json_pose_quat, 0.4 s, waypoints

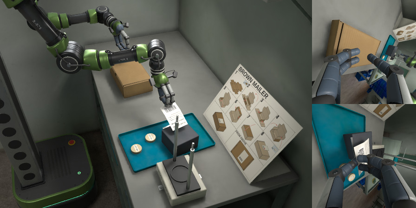R 585 -484 964, 12 -70 -71, 12 -70 71, 0, tips 0 -16 148, 12 -6 135, -12 -7 135. L 554 32 963, 23 -63 -74, 26 -70 67, 17, tips 0 16 143, 12 -18 145, -12 -18 145. Base. Camera 175 -1364 1814, 28 70 -66, 93 -37 0
{"right": {"position": [0.585, -0.484, 0.964], "rotation": [0.381, 0.921, 0.077, 0.031], "gripper": 0.000, "thumb": [0.000, -0.016, 0.148], "index": [0.012, -0.006, 0.135], "middle": [-0.012, -0.007, 0.135]}, "left": {"position": [0.554, 0.032, 0.963], "rotation": [0.352, 0.919, 0.164, 0.060], "gripper": 0.017, "thumb": [0.000, 0.016, 0.143], "index": [0.012, -0.018, 0.145], "middle": [-0.012, -0.018, 0.145]}, "base": [0.000, 0.000, 0.000]}

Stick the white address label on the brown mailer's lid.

{"right": {"position": [0.585, -0.484, 0.966], "rotation": [0.382, 0.920, 0.076, 0.029], "thumb": [0.000, 0.004, 0.139], "index": [0.012, -0.015, 0.130], "middle": [-0.012, -0.014, 0.131]}, "left": {"position": [0.554, 0.033, 0.963], "gripper": 0.028, "thumb": [0.000, 0.023, 0.145], "index": [0.012, -0.021, 0.146], "middle": [-0.012, -0.022, 0.146]}}
